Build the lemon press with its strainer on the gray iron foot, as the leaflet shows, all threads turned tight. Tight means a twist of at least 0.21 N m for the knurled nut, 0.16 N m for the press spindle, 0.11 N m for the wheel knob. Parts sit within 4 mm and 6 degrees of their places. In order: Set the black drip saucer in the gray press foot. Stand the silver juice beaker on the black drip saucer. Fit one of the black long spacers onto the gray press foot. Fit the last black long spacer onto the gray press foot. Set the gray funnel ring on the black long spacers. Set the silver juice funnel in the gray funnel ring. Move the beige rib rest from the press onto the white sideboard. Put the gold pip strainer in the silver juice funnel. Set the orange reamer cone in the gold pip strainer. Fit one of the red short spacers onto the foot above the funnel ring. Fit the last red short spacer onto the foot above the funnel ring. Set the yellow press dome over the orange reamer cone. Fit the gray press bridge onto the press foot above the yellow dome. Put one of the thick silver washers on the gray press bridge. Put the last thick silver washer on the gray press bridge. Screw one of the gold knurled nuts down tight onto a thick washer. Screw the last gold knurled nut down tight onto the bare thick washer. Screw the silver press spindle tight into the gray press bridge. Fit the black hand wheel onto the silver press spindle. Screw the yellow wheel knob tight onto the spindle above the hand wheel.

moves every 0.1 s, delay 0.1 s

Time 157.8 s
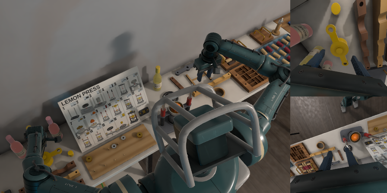C555 R555752449501600499411500455040e621712419 L366815384482598500497499400084e403726323

hold
hold
hold
L499500500
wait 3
L499506499
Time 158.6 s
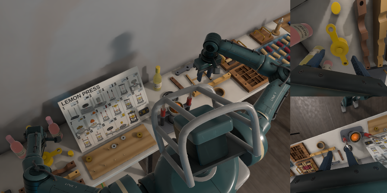C555 R555752449501600499411501455040e621712419 L366815384482598500497499400084e403726323

L499513498
L499518499
L499518500
L500517500
L500514500
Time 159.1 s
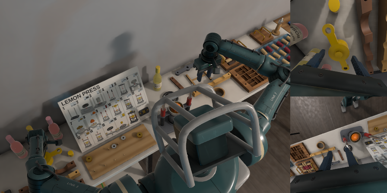C555 R555752449501600499411501455040e621712419 L365822383482598500496499400084e404730325

L500508500
hold
L500500500
L500500500500500500472
hold
hold
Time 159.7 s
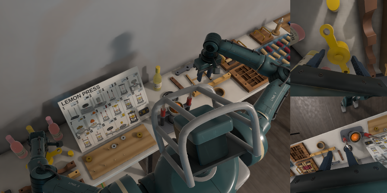C555 R555752449501600499411501455040e621712419 L365825383482598500497499400075e405733326

hold
hold
hold
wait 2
L500491500e498490499
L502481500
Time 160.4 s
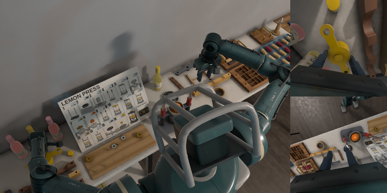C555 R555752449501600499411501455040e621712419 L365824383482598500496499400066e405731326

L509472501
L519467502500501500500
L529463503
L536462503500501500500
Re500500500 L538463503e497475490
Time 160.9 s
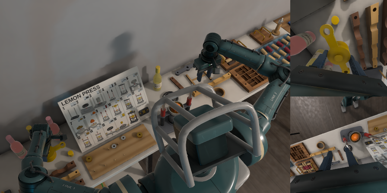C555 R555752449501600499411501455040e621712419 L375808385482598500496499400066e401721320

L539463503500501499500e498477492
L539463503e500478496
L539464504500501500500
L540465504499502500500
L540465504
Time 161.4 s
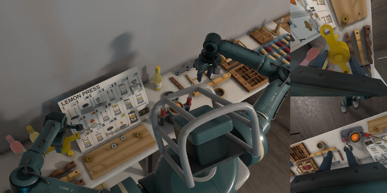C555 R555752449501600499411501455040e621712419 L396789387482598501494500400066e401709316

L542467504500501500500
L544469505500501500500
L546472504500501499500e507484513
L547475504500501499500e509483516
L547478504500501500500e511484519
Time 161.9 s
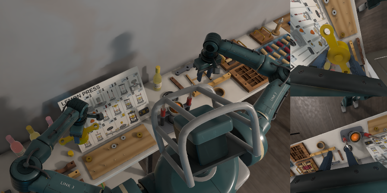C555 R555752449501600499411501455040e621712419 L422770390482598501491500400066e404698321

L549480505500501500500e513486522
L550481505e515486524
L549481505500502499500e517487525
L549482504e519487525
L550482504500501500500e522486526
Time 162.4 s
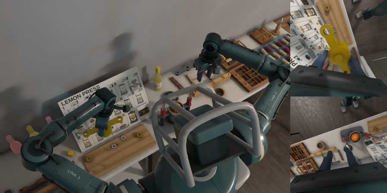C555 R555752449501600499411501455040e621712419 L447761393483599502489500401066e410692332

L551481504500501500500e526485527
L550482505e527486526
R500500500 L547483505500501500500e528488524
L543484503e527490521
L531488503500501499500e520492514
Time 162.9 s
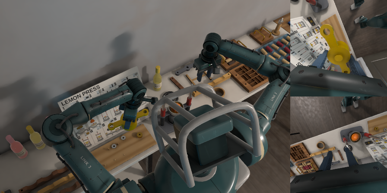C555 R555752449501600499411501455040e621712419 L476751396482598502488499401066e427683348

L520492502
L509496501
hold
L500500500
hold
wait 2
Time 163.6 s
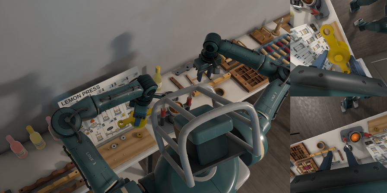C555 R555752449501600499411501455040e621712419 L481749396483599502487500401066e431682351

hold
B501496500
B502491500
B502486500
B503482500
B504477500
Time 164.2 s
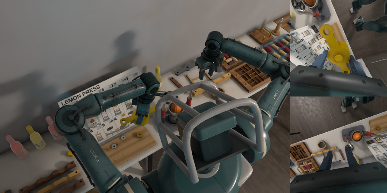C555 R559752453501600499411501455040e626712423 L485749400483599502487500401066e435682354

B505474501
B505471501
B506468500
B506465500
B506464500
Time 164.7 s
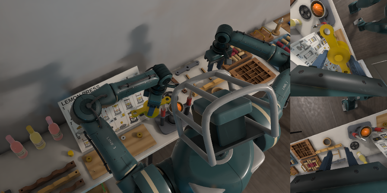C555 R570752463501600499411501455040e635712431 L496749410483599502487500401066e444682363

B506464501
B507463501
B507463500
B506464500
B506466500
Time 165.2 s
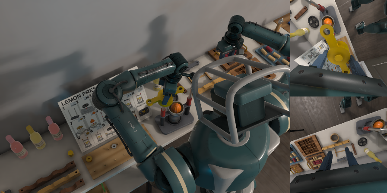C555 R585752477501600499411501455040e650712445 L511749424483599502487500401066e459682376

B506468501
B505471500
B504474500
B504478500
B503482501
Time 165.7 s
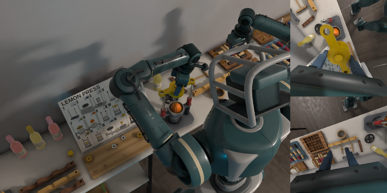C555 R598752489501600499411500454040e664712458 L524748435483599502487500401066e474682389

B502486500
B502491500
hold
B506499500
B517500500
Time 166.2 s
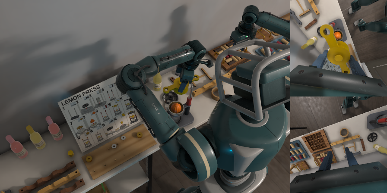C555 R601752492501600499411501454040e667712462 L527748439483599502487500401066e477682393

B527500501
B527500501
B516500501
hold
hold
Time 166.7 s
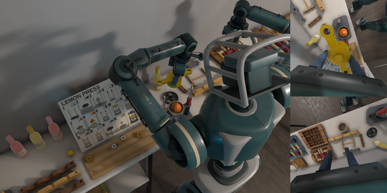C555 R594752501501600499411501454040e661712471 L521749448484599501488499401066e471682401

hold
hold
hold
hold
hold
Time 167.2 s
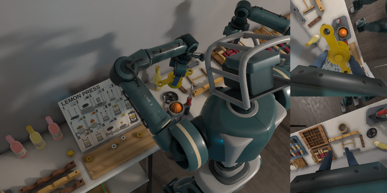C555 R595752500501600499411501454040e662712470 L522749447483599502488500401066e471682401

hold
hold
L504500497
L508501493
L511504490
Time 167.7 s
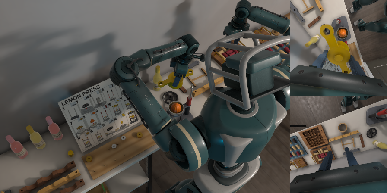C555 R595752500501600499411501454040e662712470 L523749445483599502488500401066e472682401

L512507490
L509509493
L504508497
L500505499
hold
